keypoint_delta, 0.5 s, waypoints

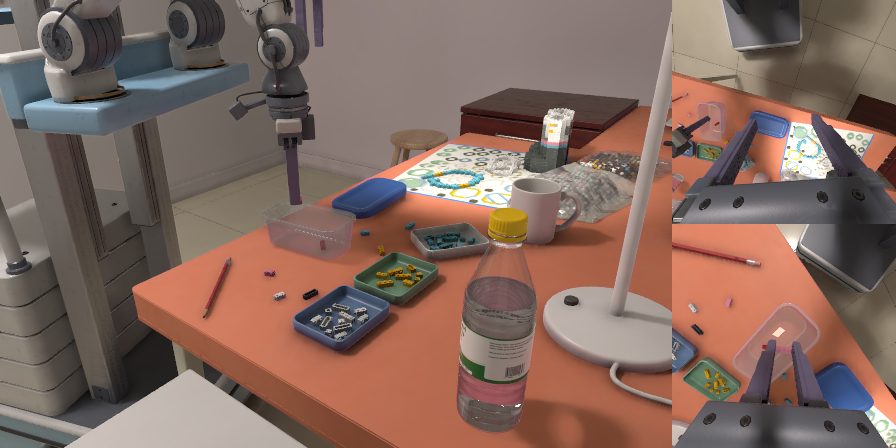R -83 330 860, 0 100 0, -7 0 100, 23. L -55 112 1161, 0 100 0, 32 0 95, 80. Camera 1173, -1 41 91, 100 4 0

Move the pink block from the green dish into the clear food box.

R498516502499500505500499496 L500500500
